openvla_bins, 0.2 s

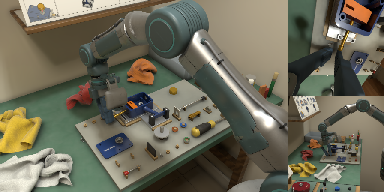R -128 84 973, 14 90 41, 55 28 -79, 12. Base. Camera 695, 0 -80 -60

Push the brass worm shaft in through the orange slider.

129 127 128 128 128 128 34 128 128 128
